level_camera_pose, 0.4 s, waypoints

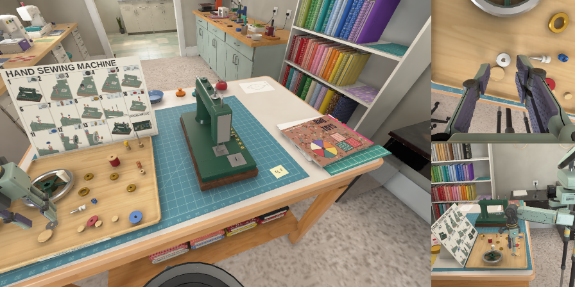R -425 417 192, 0 100 0, 82 0 58, 38. Base. Head -17 43. Camera 481, 0 68 73, 100 0 0
R394604298500600500582500558038 B500500500 E500500

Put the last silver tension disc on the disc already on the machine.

R394614299500600500582500557038
